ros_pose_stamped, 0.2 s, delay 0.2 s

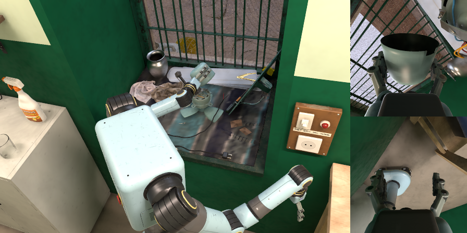R 509 -241 41, -5 0 -100, 0 -100 0, 104. L 514 515 228, 75 65 -12, -52 47 -71, 98. Camera -49 -677 1342, 21 65 -73, 90 -43 -12
right_pose: {position: {x: 0.5086, y: -0.2406, z: 0.0411}, orientation: {x: 1.000, y: 0.000, z: -0.025, w: 0.001}}
right_gripper: {position: 0.1040}
left_pose: {position: {x: 0.5140, y: 0.5151, z: 0.2284}, orientation: {x: -0.513, y: 0.545, z: -0.027, w: 0.663}}
left_gripper: {position: 0.0978}

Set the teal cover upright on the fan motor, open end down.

right_pose: {position: {x: 0.5086, y: -0.2406, z: 0.0411}, orientation: {x: 1.000, y: 0.000, z: -0.024, w: 0.001}}
left_pose: {position: {x: 0.4999, y: 0.4946, z: 0.2291}, orientation: {x: -0.346, y: 0.634, z: 0.062, w: 0.689}}
left_gripper: {position: 0.0850}
